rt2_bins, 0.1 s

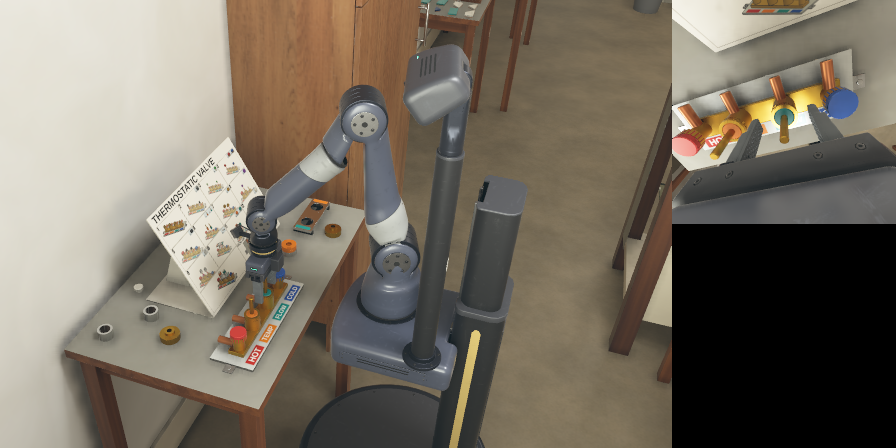R 349 110 73, 0 0 -100, 0 -100 0, 66. Base. Camera -205 1280 1218, 25 -77 -59, -95 -32 3

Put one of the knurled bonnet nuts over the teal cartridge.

0 128 128 135 128 128 128 102 128 128 128
